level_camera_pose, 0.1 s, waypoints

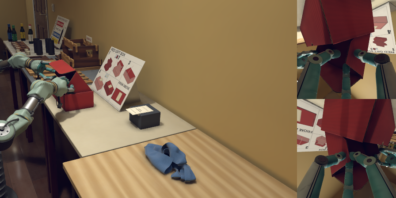R -382 496 1427, 27 22 94, -91 -27 32, 5, tips 0 -10 146, 8 7 148, -4 10 146. L -515 499 1642, 95 22 -22, 15 28 95, 34, tips 0 27 147, 21 -12 147, -20 -12 147. Base. Camera 635, 2 36 93, 100 -5 0
R404624607527522594409473532005t500500500i500500500m500500500 L371625661595522478515528595034t500500500i500500500m500500500 B500500500

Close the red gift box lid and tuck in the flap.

R404625608525523594409472531002t501514493i482488487m505480492 L364625658595523479515528595038t500500499i503499500m497499500
